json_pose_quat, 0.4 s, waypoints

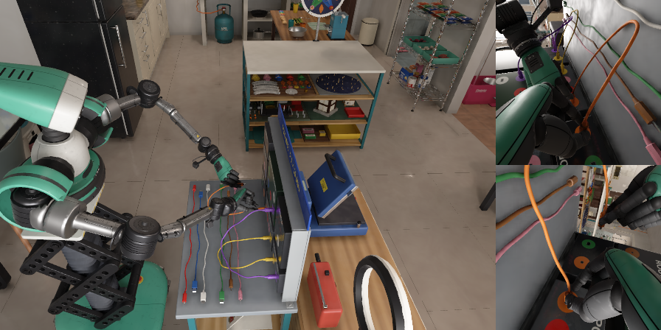R 670 70 852, 86 4 -51, -4 100 1, 1, tips 19 35 124, 17 58 125, 6 44 69, -10 41 61, -22 40 55. L 602 198 867, 77 1 -64, -2 100 0, 2, tips 16 -35 124, 16 -59 126, 7 -45 64, -10 -43 57, -22 -42 51. Base. Camera 568 -888 1840, 5 78 -62, 100 -5 2
{"right": {"position": [0.670, 0.070, 0.852], "rotation": [0.497, -0.015, 0.868, 0.014], "gripper": 0.001, "thumb": [0.019, 0.035, 0.124], "index": [0.017, 0.058, 0.125], "middle": [0.006, 0.044, 0.069], "ring": [-0.010, 0.041, 0.061], "little": [-0.022, 0.040, 0.055]}, "left": {"position": [0.602, 0.198, 0.867], "rotation": [0.426, -0.007, 0.905, 0.002], "gripper": 0.002, "thumb": [0.016, -0.035, 0.124], "index": [0.016, -0.059, 0.126], "middle": [0.007, -0.045, 0.064], "ring": [-0.010, -0.043, 0.057], "little": [-0.022, -0.042, 0.051]}, "base": [0.000, 0.000, 0.000]}

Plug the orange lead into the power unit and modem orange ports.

{"right": {"position": [0.624, 0.053, 0.875], "rotation": [0.452, -0.006, 0.892, 0.008], "gripper": 0.014, "thumb": [0.015, 0.026, 0.124], "index": [0.016, 0.067, 0.125], "middle": [0.006, 0.043, 0.072], "ring": [-0.010, 0.041, 0.064], "little": [-0.021, 0.039, 0.059]}, "left": {"position": [0.604, 0.166, 0.861], "rotation": [0.425, -0.003, 0.905, 0.000], "gripper": 0.000, "thumb": [0.017, -0.044, 0.121], "index": [0.018, -0.050, 0.123], "little": [-0.021, -0.042, 0.051]}}
